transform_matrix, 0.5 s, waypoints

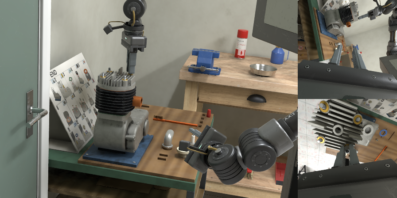R 582 -182 1118, 0 0 -100, -2 -100 0, 13. L 537 224 1031, 1 -100 -9, -53 -8 84, 30. Base. Camera 1110 1360 1542, -35 -89 -31, -94 34 8
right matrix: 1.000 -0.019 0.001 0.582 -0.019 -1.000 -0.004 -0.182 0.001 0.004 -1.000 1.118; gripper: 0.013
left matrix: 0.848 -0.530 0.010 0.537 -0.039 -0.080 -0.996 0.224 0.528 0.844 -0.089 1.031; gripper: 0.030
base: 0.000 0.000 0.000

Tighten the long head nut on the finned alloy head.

right matrix: 1.000 -0.030 0.002 0.581 -0.030 -1.000 -0.004 -0.182 0.002 0.003 -1.000 1.118; gripper: 0.025
left matrix: 0.851 -0.526 0.010 0.537 -0.041 -0.085 -0.996 0.225 0.524 0.846 -0.093 1.031
